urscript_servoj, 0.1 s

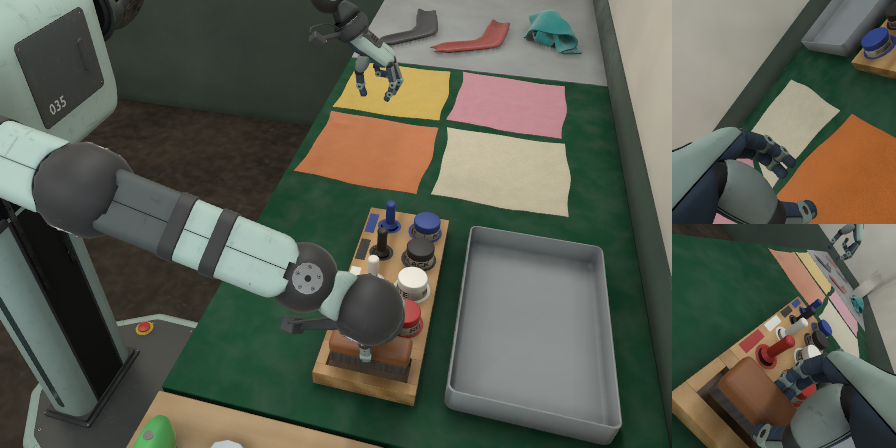R joints 94 15 36 35 5 -67 -104, 629 -163 68, 0 -1 -100, -1 100 -1, 32, tips 13 17 105, 20 61 106, 5 61 105, -8 36 46. L joints 151 40 -2 112 14 4 -36, 511 357 146, -1 0 -100, -100 -1 1, 34, tips 13 -16 105, 20 -63 105, 5 -62 105, -8 -34 55. Torso joints 737. Base. Camera 717 -619 681, -21 72 -66, 96 28 -1
servoj([1.6464, 0.2586, 0.6368, 0.6147, 0.0792, -1.1685, -1.8128]) # right
rq_move(155) # right
set_thumb([0.013, 0.017, 0.105]) # right
set_index([0.020, 0.061, 0.106]) # right
set_middle([0.005, 0.061, 0.105]) # right
set_ring([-0.008, 0.036, 0.046]) # right
servoj([2.6315, 0.6953, -0.0275, 1.9618, 0.2419, 0.0672, -0.6362]) # left
rq_move(149) # left
set_thumb([0.013, -0.016, 0.105]) # left
set_index([0.020, -0.063, 0.105]) # left
set_middle([0.005, -0.062, 0.105]) # left
set_ring([-0.008, -0.034, 0.055]) # left
set_torso([0.737])
set_base([0.000, 0.000, 0.0000])

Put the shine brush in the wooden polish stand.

servoj([1.6327, 0.2538, 0.6385, 0.6029, 0.0761, -1.1649, -1.8109]) # right
rq_move(200) # right
set_thumb([0.015, 0.038, 0.099]) # right
set_index([0.019, 0.050, 0.102]) # right
set_middle([0.005, 0.052, 0.102]) # right
set_thumb([0.012, -0.016, 0.105]) # left
set_index([0.020, -0.062, 0.105]) # left
set_ring([-0.008, -0.034, 0.056]) # left
